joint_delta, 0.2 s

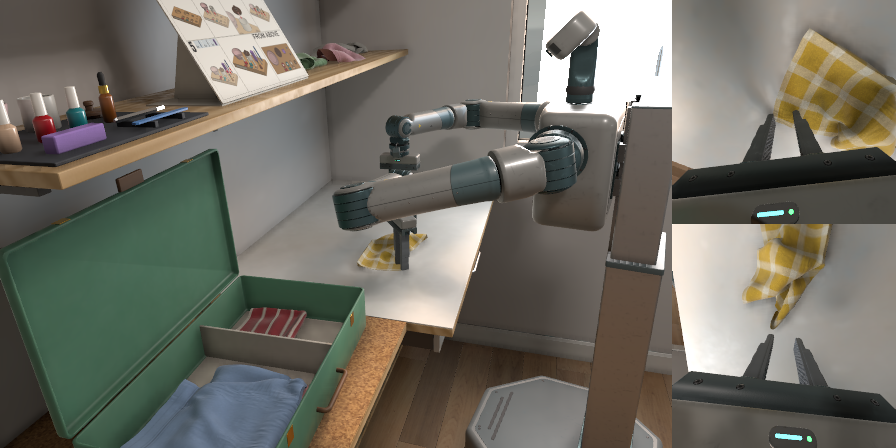R joints 85 32 -86 101 -94 92 -31, 608 -142 117, 0 0 -100, 99 15 0, 37. L joints 79 33 -97 119 76 -83 -46, 490 113 17, 0 0 -100, 73 -69 0, 33. Torso joints 684. Base. Camera -114 1412 738, 50 -78 -38, -85 -52 -7

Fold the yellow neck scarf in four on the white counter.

L497500498498496502499500 B500500500
